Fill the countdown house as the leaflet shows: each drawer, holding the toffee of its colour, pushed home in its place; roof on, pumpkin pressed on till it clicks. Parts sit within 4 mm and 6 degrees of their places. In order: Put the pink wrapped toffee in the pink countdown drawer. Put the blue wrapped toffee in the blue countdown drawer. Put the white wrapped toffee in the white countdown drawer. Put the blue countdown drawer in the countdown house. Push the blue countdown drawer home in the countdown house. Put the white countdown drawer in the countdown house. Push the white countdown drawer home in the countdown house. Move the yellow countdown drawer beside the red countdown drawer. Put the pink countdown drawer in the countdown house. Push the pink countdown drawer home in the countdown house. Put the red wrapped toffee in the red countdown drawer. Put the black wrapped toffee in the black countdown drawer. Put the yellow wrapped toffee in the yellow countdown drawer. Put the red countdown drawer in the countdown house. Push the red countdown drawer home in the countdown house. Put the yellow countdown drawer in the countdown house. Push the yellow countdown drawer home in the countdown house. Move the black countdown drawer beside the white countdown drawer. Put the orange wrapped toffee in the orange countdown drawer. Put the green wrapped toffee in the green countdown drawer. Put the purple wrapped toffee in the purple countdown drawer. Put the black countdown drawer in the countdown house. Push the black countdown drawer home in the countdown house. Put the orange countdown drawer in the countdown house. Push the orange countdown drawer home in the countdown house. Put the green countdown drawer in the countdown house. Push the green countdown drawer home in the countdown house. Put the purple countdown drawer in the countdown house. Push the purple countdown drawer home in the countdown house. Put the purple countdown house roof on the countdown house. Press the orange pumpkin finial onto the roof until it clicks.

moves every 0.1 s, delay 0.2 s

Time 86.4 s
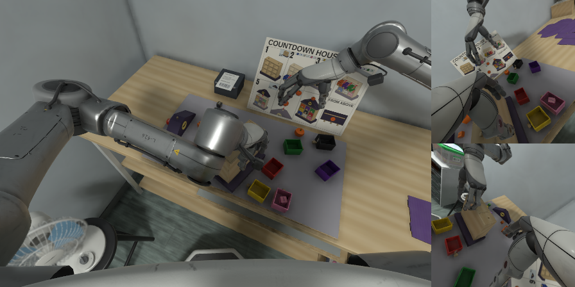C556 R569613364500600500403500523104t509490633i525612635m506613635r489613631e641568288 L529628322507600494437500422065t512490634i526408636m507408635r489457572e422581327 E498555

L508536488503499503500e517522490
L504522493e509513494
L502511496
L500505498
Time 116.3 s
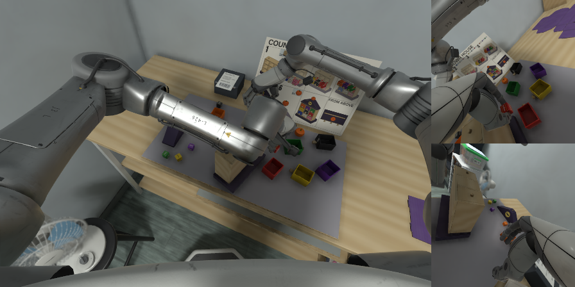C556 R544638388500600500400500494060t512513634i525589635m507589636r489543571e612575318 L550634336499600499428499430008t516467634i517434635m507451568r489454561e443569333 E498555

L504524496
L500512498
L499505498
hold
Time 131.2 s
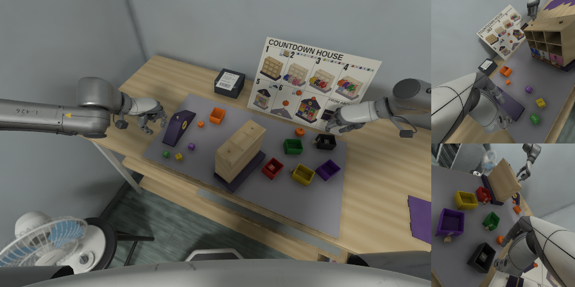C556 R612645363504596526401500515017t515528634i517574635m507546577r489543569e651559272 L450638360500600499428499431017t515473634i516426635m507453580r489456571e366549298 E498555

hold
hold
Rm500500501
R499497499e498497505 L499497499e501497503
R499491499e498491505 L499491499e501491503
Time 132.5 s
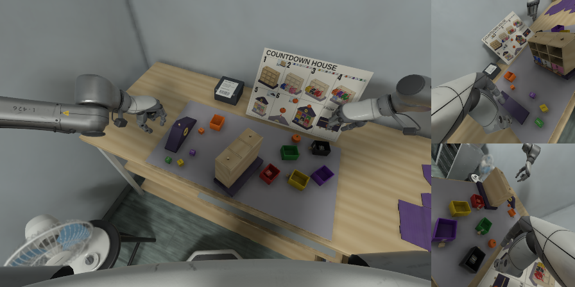C556 R612642363504597526401500515018t515527634i517574635m507547580r489543571e651556272 L450635360500600499428500431017t515473634i516426635m507453580r489456571e365548298 E498555

hold
R499499499
hold
hold
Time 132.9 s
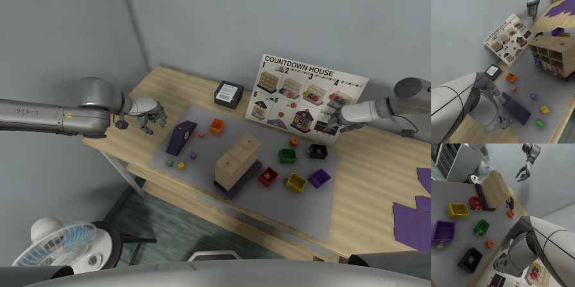C556 R612645363504597526401500515018t515527634i517574635m507547580r489543571e651558272 L450638360500600499428499431017t515473634i516426635m507453580r489456571e366549298 E498555

hold
B502505500
B508517500
B515531499
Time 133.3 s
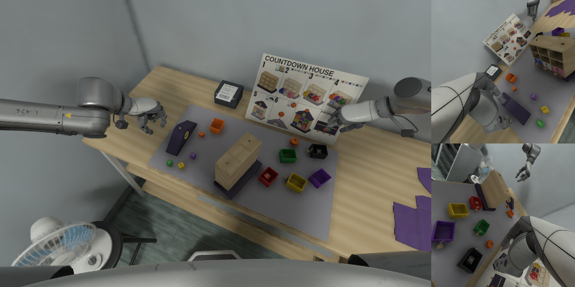C556 R612645363504597526401500515018t515527634i517574635m507547580r489543571e651557272 L450637360500600499428499431017t515473634i516426635m507453580r489456571e365549298 E498555

L493502502500500499500 B519541499
B521545499
B521544499
B518537499
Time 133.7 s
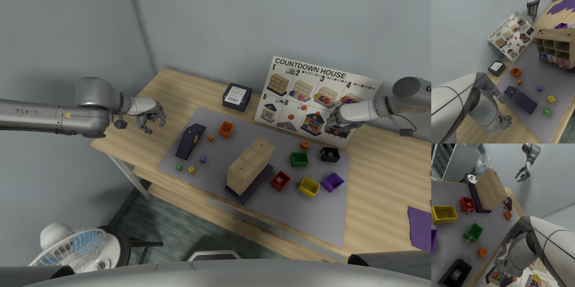C556 R610645364504597526401500515018t515527634i517574635m507547580r489543571e652558272 L449638361500600500428500431017t515473634i516426635m507453580r489456571e367549297 E498555

B512525499
B505511500
hold
hold
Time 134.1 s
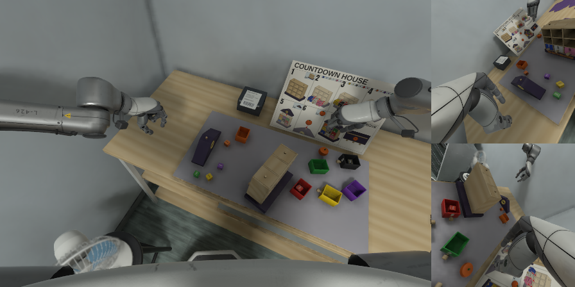C556 R613644362504597526401501515018t515527634i517574635m507547580r489543571e654557271 L451638360501600499428500431017t515473634i516426635m507453580r489456571e368549296 E498555

hold
hold
hold
L498500499
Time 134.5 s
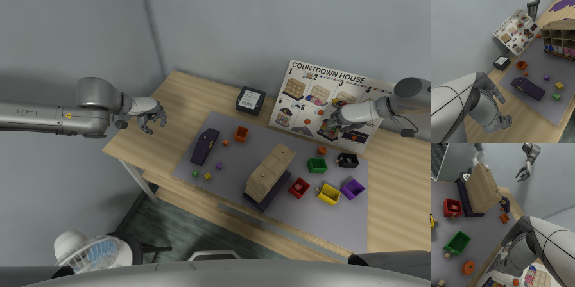C556 R611645363503597526401500515018t515527634i517574635m507547580r489543571e650557273 L450637361500600500428500431017t515473634i516426635m507453580r489456571e364549298 E498555

hold
hold
hold
E498500
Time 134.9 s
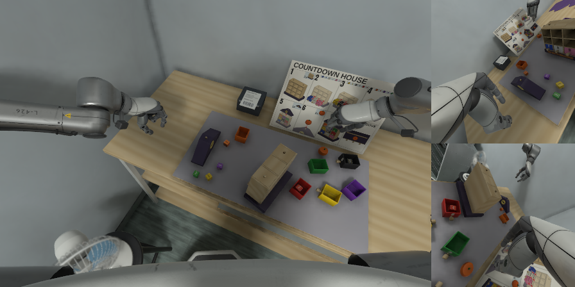C556 R612644363504597526401500515018t515527634i517574635m507547580r489543571e651557272 L450637360500600500428500431017t515473634i516426635m507453580r489456571e366549298 E498555

E481500
E451499
E420499
E400499
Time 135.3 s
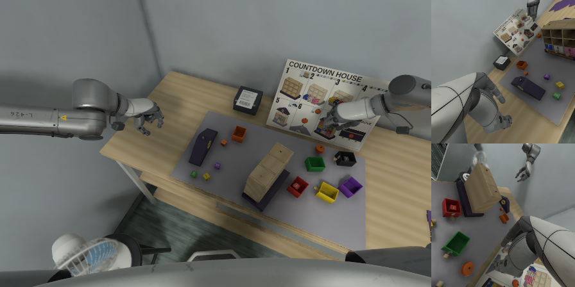C556 R606645368503597526401500511018t515527634i517574635m507547580r489543571e649557278 L445638358500600500431500428017t515473634i516426635m507453580r489456571e363549292 E496555

E402499
E424499
hold
hold
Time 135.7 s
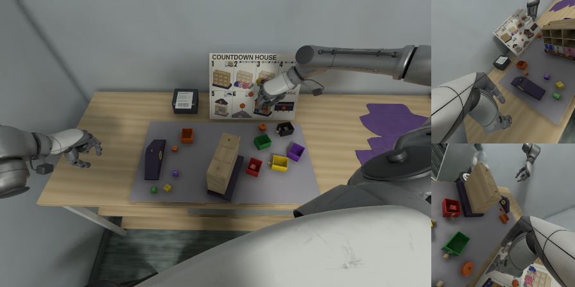C556 R545645398492597525404500471018t515527634i517574635m507547580r489543571e619557333 L400638326500600500464500407017t515473634i516426635m507453580r489456571e351549233 E473555

hold
hold
hold
hold
hold
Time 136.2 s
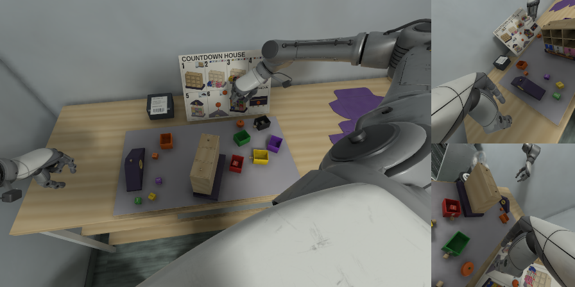C556 R527645402490597524408500461018t515527634i517574635m507547580r489543571e608558344 L391638315500600500474500403017t515473634i516426635m507453580r489456571e351549217 E467555

R493497492499498499500t500499500i500501500
R485496484498496499500
R474494474496494498500
R465492465495491497500
R459491459494490497500
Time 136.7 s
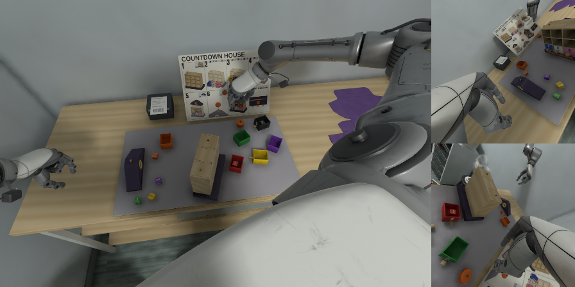C556 R523644397490597521410500457019t515526634i517575635m507547580r489543571e607558345 L391638315500600500474500403017t515473634i516426635m507453580r489456571e351549217 E467555

R457490457493490496500e476507516
R456491456493489496500e471509518
R456491457494488496500e468511518
R456494457494489496500e464514518
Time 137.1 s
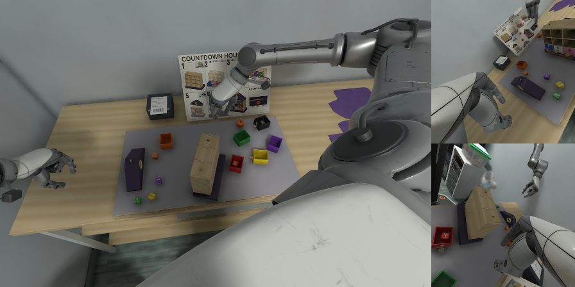C555 R505640379493599511417500444019t515526634i517575635m507547580r489543571e601560350 L391638315500600500474500403017t515473634i516426635m507453580r489456571e351549217 E467555

R456498457494489495500
R457506457494489495500
R458513459495490495500
R459521460495490496500
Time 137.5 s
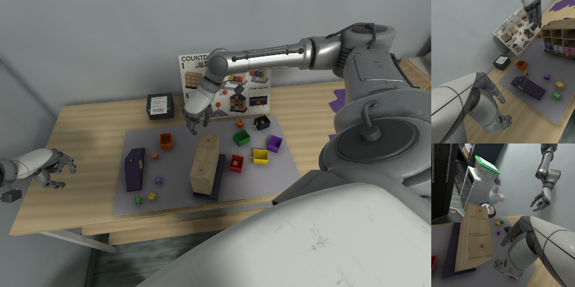C555 R486639361500600501428501431019t515526634i517575635m507547580r489543571e586565357 L391638315500600500474500403017t515473634i516426635m507453580r489456571e352549217 E467555

R461527461496490496500e447526506
R462530461496491495500
R462529462497491495500
R462529462497491495500
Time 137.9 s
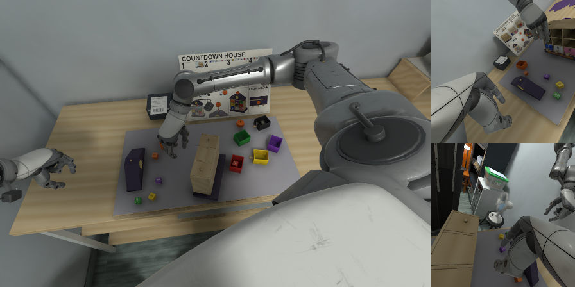C556 R468650343508600494440500420019t515526634i517575635m507547580r489543571e564576362 L391638315500600500474500403017t515473634i516426635m507453580r489456571e352549217 E467555

R463530462497491495500
R464528463497491496500
R467525466498491496500
R476519475499494497500e457511484
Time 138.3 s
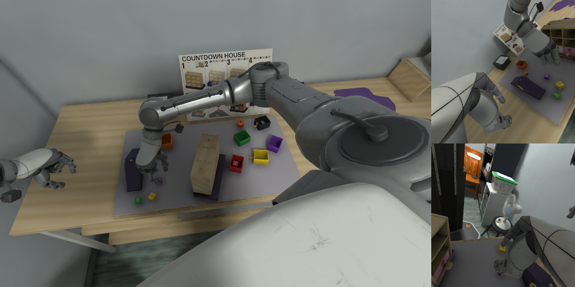C555 R454662329517598491450500413019t515526634i517575635m507547580r489543571e539588359 L391638315500600500474500403017t515473634i516426635m507453580r489456571e352549217 E467555

R486511485500497499500
R494505493500498500500
R499502496
hold
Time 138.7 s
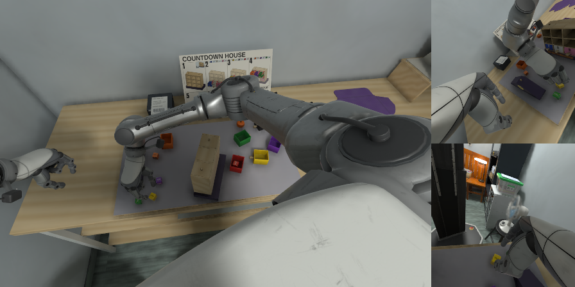C555 R443671317523597490459500409019t515526634i517575635m507547580r489543571e522594352 L392638315500600500474500403017t515473634i516426635m507453580r489456571e353549218 E467555

hold
hold
R501499500
hold
R503499501
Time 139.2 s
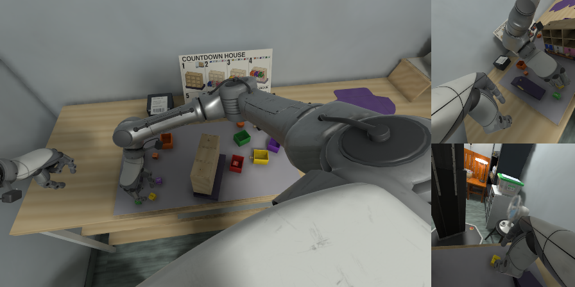C555 R442672317523597490460500409019t515526634i517575635m507547580r489543571e520595351 L391638315500600500474500403017t515473634i516426635m507453580r489456571e352549217 E467555

hold
hold
hold
R501505499
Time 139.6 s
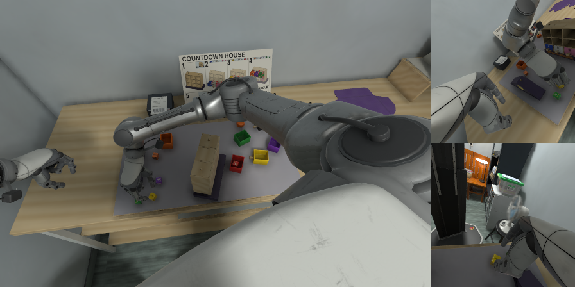C555 R442672317523597490460500409019t515526634i517575635m507547580r489543571e520595352 L391638315500600500474500403017t515473634i516426635m507453580r489456571e352549217 E467555

R501512499500499500500
R502519499
R502522500500499500500i499498500
R502518500t501504501i500495500
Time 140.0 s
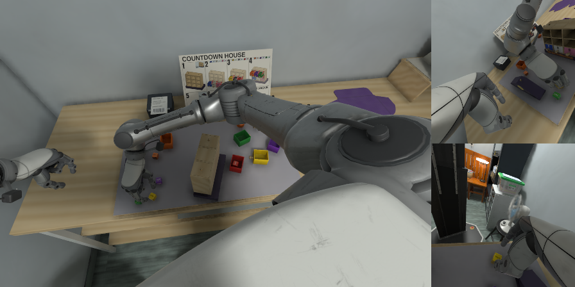C555 R442675317523597490460500408019t515526634i517575635m507547580r489543571e519596350 L391638315500600500474500403017t515473634i516426635m507453580r489456571e352549217 E467555

R501511499
Ri500495500
Rt501505500i500495500
R502499500t501505500i500495500
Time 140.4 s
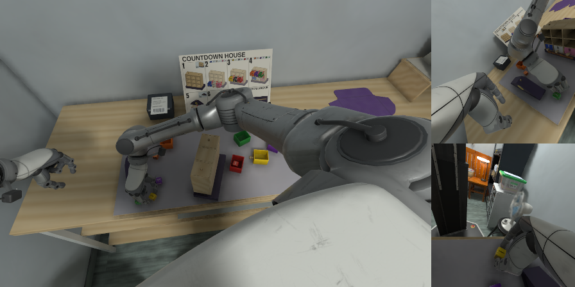C555 R442683317523597490461500408014t515529635i517571636m507547580r489543571e518600347 L391638315500600500474500403017t515473634i516426635m507453580r489456571e352549217 E467555

Rt501505500i500494500
Rt500502499i500497499
Rt500506498i501493498m500500499r500500499
Rt501510496i502490496m500500496r500500497
Rt501513496i502489496
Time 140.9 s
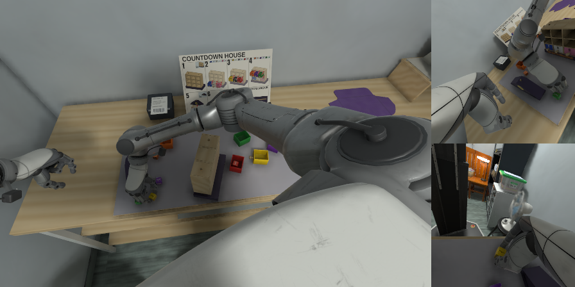C555 R442682317523597490461500408009t515532635i516567636m507547580r489543571e518600347 L391638315500600500474500403017t515473634i516426635m507453580r489456571e352549217 E467555

R501498499t501512497r500500497
R501493499t501512497m500500497r500500497
R502487500t501512497m500500497r500500497
R508476503500502500500t501512497m500500497r500501497
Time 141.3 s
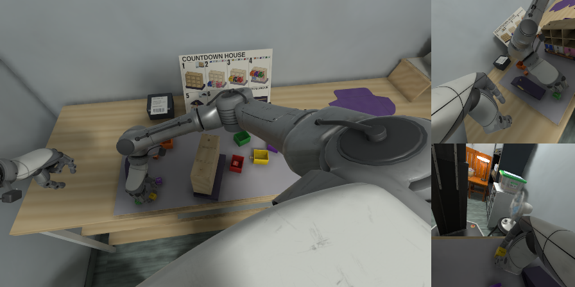C555 R442682317523597490461500408007t516533634i517566635m507547576r489543568e518600347 L391638315500600500474500403017t515473634i516426635m507453580r489456571e352549217 E467555

R515466505500505500500t501512497m500500497r500501497e521482518
R526460510500508500500t501512497m500500497r500501497e535477523
R535458513499511500500t501511497m500500497r500501497e547475523
R539457515499513500500t501511497m500500497e553476519
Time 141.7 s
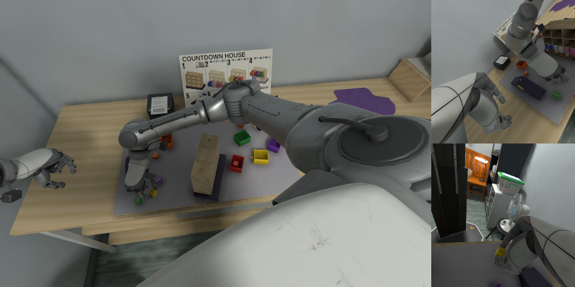C555 R445673318523597490458501409007t516533634i517566635m507547573r489544564e524595352 L392638315501600500474500403017t515473634i516426635m507453580r489456571e352549217 E467555

R541456516499513500500t501511497m500501497r500501498e555474515
R542456516499513500500t501511497r500502499
R542457516499514499500t501511497m500501499
R544462517499514499500t501511497
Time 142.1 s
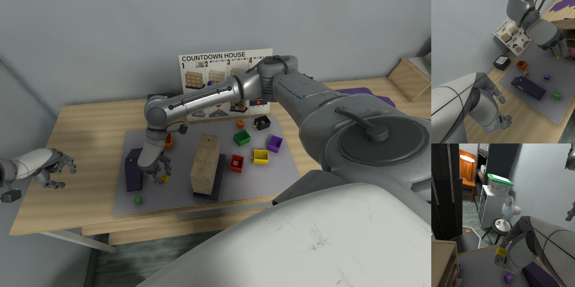C555 R461654324519597486442500419008t516533634i517566635m507547569r489545561e547583361 L391637315500600500474500403017t515473634i516426635m507453580r489456571e352549217 E467555

R547468518499515499500t501511497
R552478520499517499500t501511497
R555489521499518500500t501511497e562471481
R556500522499518500500t501511497e557472477
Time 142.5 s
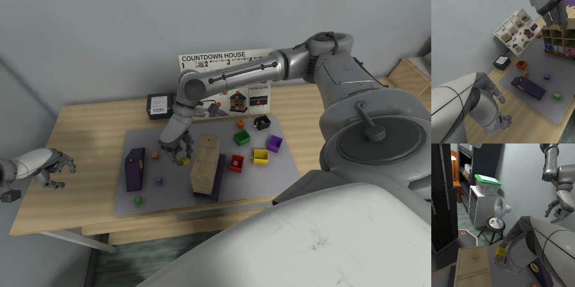C555 R480637332516597482426500433008t516533634i517566635m507548568r489547560e574570361 L391637315501600500474500403017t515473634i516426635m507453580r489456571e352549217 E467555

R556509521499518499500t501511497e551476474
R553519521500518499500t501511497e543481474
R550525520500517500500t501511497e532485477
R549530519500516500500t501511497
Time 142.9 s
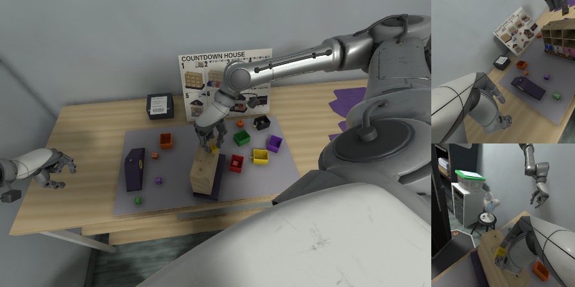C555 R503636341510597478410500456008t516533634i517566635m507548568r489547560e600557351 L391637315500600500474500403017t515473634i516426635m507453580r489456571e351549217 E467555

R549532518500516499500t501511497
R548533517500516499500t501511497
R547533517501515500500t501511497
R546531517501514500500t501511497
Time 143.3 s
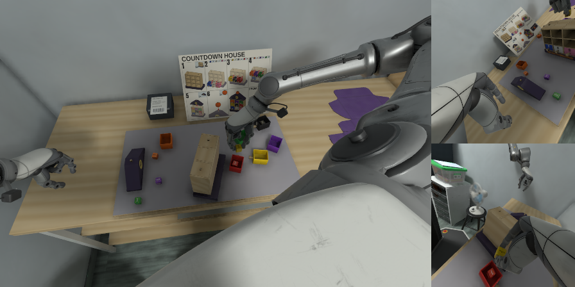C555 R525649350505597475402500480008t516533634i517566635m507548568r489547560e613552341 L391638315500600500474500403017t515473634i516426635m507453580r489456571e351549218 E467555

R542529515500514499500t501511497
R531521511500510499500t501511497
R519512506501506500500t501511497
R509505502501503500500t501511497
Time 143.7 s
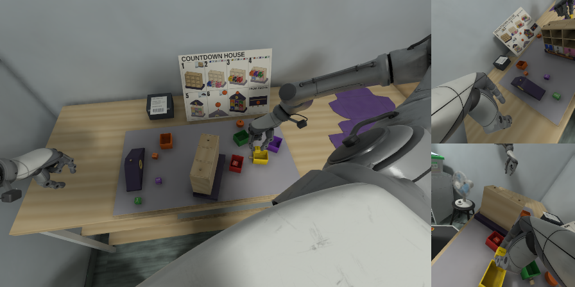C555 R544663357499597474400500503008t516533634i517566635m507548568r489547560e618553335 L391637315500600500474500403017t515473634i516426635m507453580r489456571e351549218 E467555

R503502500501501499500t501511497
Rt501511497
R500499499t501511497
Rt501511497
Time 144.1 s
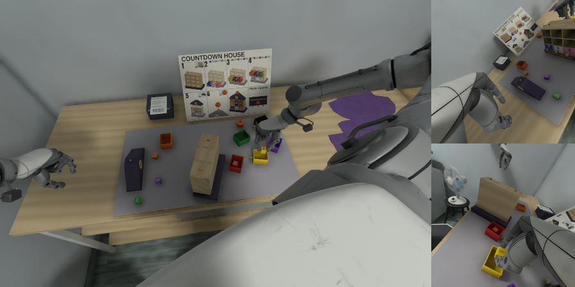C555 R550667360497597475400500509008t516533634i517566635m507548568r489547560e620554333 L391638315500600500474500403017t515473634i516426635m507453580r489456571e351549218 E467555

Rt501511497
Rt501511497
Rt501511497
R499498498t501511497
R498498497t501511497
Rt501511497
Rt501511497
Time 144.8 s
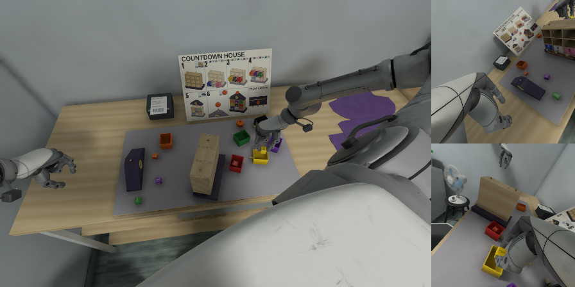C555 R550667359498597476400500509008t516533634i517566635m507548568r489547560e620554333 L391638315500600500474500403017t515473634i516426635m507453580r489456571e351549218 E467555

Rt501511497
Rt501511497
R500502499t501511497
R499506499t501511497
R499511499t501511497
R499516499501501500500t501511497
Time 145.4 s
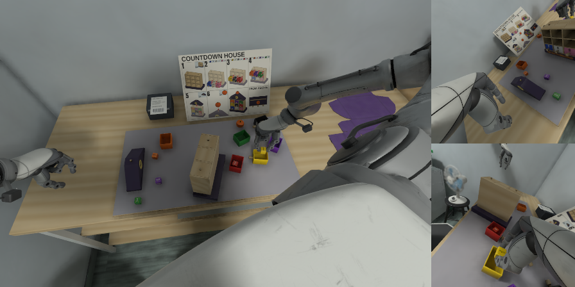C555 R549668359498597476400500509008t516533634i517566635m507548568r489547560e620555333 L391638315500600500474500403017t515473634i516426635m507453580r489456571e351549218 E467555

R499515499t501506499i501494499e495512504
R499510498t500501500i500499500
R500504499t500499500i500501500
hold
